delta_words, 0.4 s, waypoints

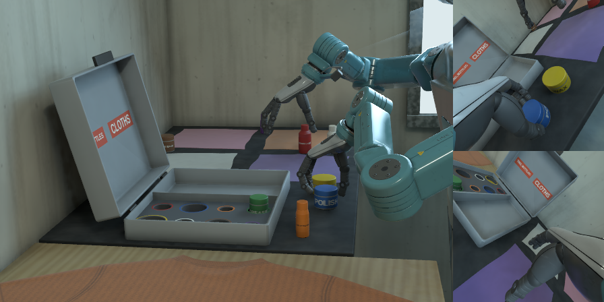R 147 416 1773, 0 100 0, -100 0 -3, 96, tips 15 -12 123, 21 106 124, 4 106 125. L 204 498 1531, 0 100 1, 90 0 -45, 57, tips 15 -10 125, 21 -84 126, 4 -80 125. Base. Camera 540, -1 25 97, 100 3 0

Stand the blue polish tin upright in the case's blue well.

L close 12t500494500i500505500m500508500
